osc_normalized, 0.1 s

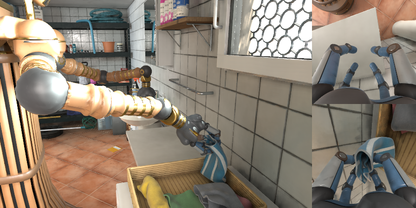R 731 -503 218, 80 -3 -60, -40 72 -56, 20, tips 0 -21 176, 19 2 174, 1 19 175, -20 -2 176. L 646 219 164, 0 0 -100, -42 91 0, 64, tips 0 42 179, 42 0 179, 0 -42 179, -42 0 179. Base. Camera 253 -1242 611, 29 92 -25, 95 -30 -1

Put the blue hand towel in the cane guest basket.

[-0.051, -0.001, -0.021, 0.000, 0.000, 0.000, 0.94, 0.000, 0.000, 0.000, 0.000, 0.000, 0.000, 0.000, 0.000, 0.000, 0.000, 0.000, 0.000, 0.000, 0.000, 0.000, 0.000, 0.000, 0.000, 0.34, 0.000, 0.000, 0.000, 0.000, 0.000, 0.000, 0.000, 0.000, 0.000, 0.000, 0.000, 0.000, 0.000, 0.000, 0.000]
